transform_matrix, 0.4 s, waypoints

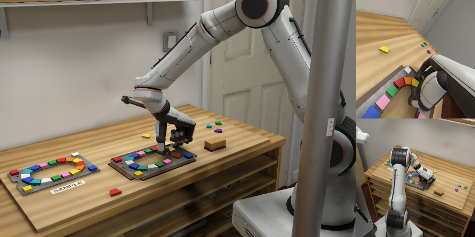R 559 211 15, 0 0 -100, 51 -86 0, 15, tips 24 41 154, 25 92 156, 9 63 89, -14 61 79, -32 59 72. Base. Camera -536 608 550, 88 -34 -33, -36 -93 -1
matrix: 0.857 0.515 0.002 0.559 0.515 -0.857 0.000 0.211 0.001 0.001 -1.000 0.015; gripper: 0.015; thumb: 0.024 0.041 0.154; index: 0.025 0.092 0.156; middle: 0.009 0.063 0.089; ring: -0.014 0.061 0.079; little: -0.032 0.059 0.072
base: 0.000 0.000 0.000

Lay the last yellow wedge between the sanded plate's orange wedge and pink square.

matrix: 0.853 0.522 0.002 0.570 0.522 -0.853 -0.001 0.214 0.001 0.002 -1.000 0.038; middle: 0.009 0.062 0.097; ring: -0.014 0.060 0.084; little: -0.031 0.058 0.077
